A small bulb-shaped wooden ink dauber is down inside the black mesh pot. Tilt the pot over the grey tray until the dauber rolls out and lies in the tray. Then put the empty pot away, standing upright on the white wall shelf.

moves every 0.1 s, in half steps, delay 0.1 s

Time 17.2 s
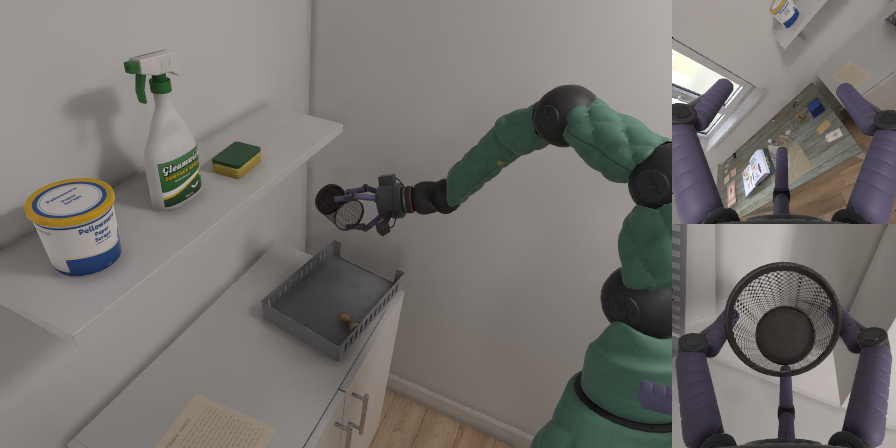C535 R514656497408533523460425448092e600568436 L550568294419530551558528576102e686540274

R524392488456518499500
R520394490456518499500
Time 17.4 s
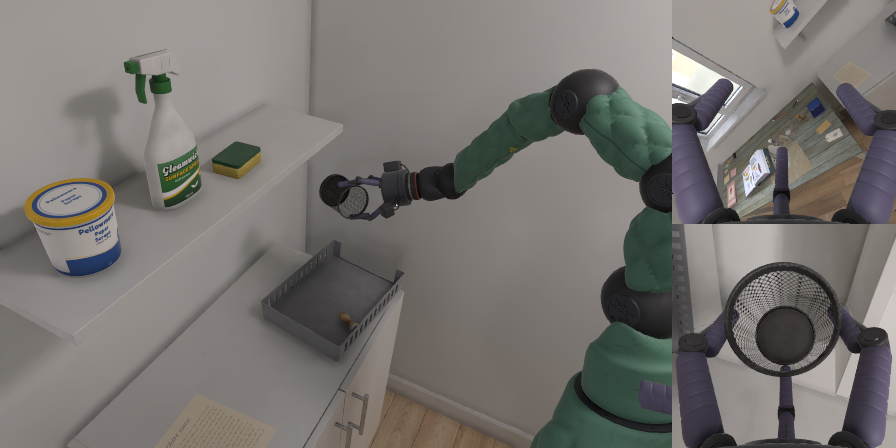C535 R516647496410536523457419461092e603560432 L550568294419530551558528576102e686540274

R518398489457520500500
R513404492457520500500
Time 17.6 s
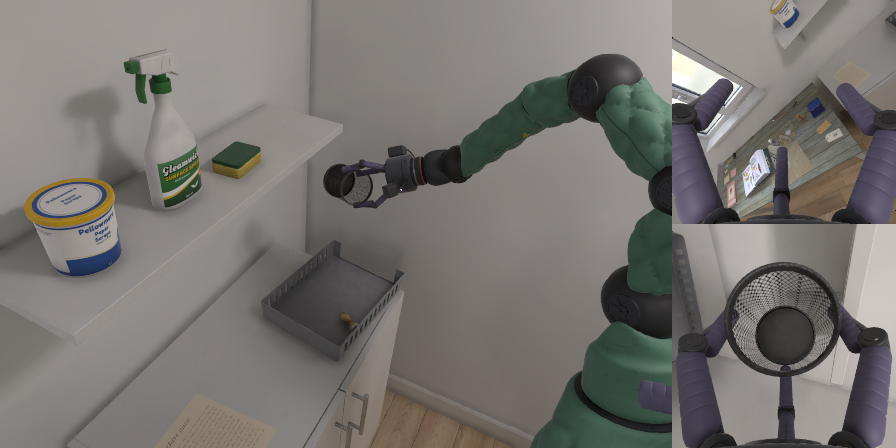C535 R518639495411540523455414474092e605554427 L550568294419530551558528576102e686540274

R512408494457522500500
R507412498457522500500
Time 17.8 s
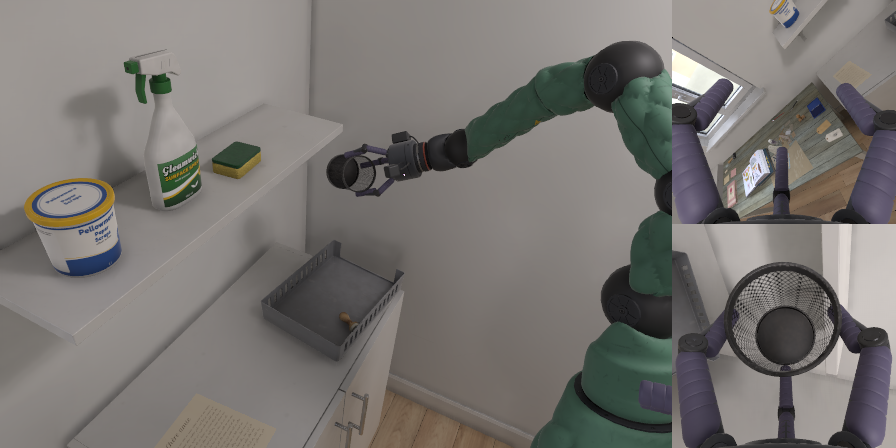C535 R518631494413543524454412488092e608549424 L550568294419530551558528576102e686540274

R503414500457522500500
R496420502459524501500
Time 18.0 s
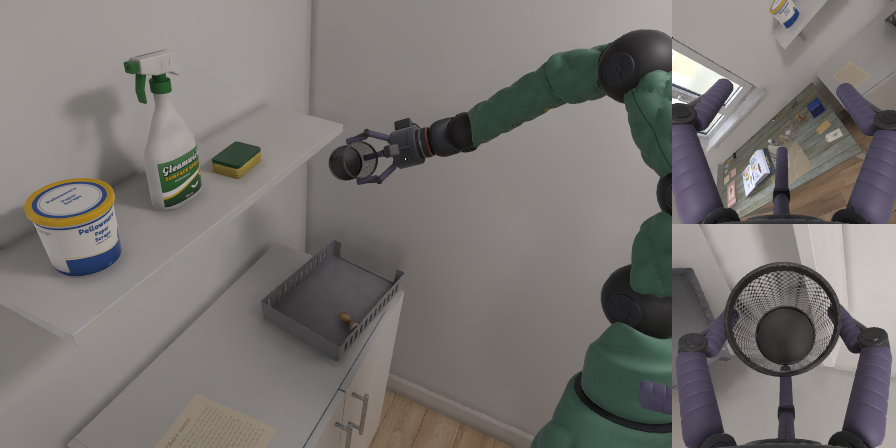C535 R519624494414546524453412503092e609544421 L550568294419530551558528576102e686540273

R492426504460524500500
R488434506460526500500
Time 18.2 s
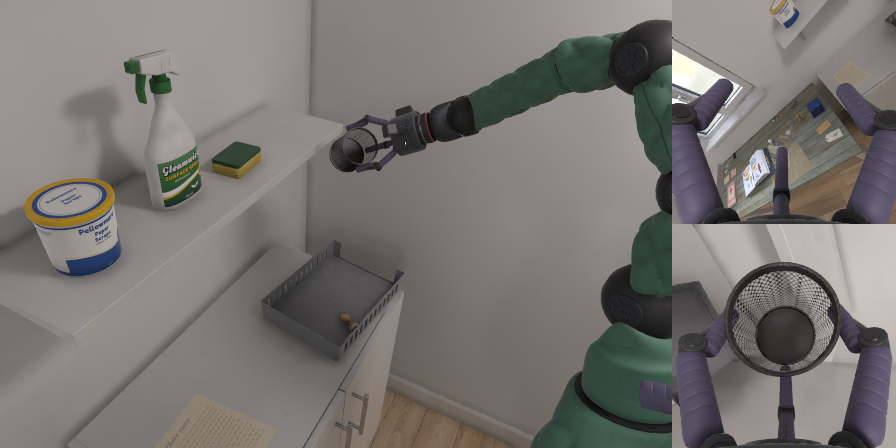C535 R518618495416549524454413517092e610541419 L550568294419530551558528576102e686540274

R483438510459524501500
R477444510459526501500
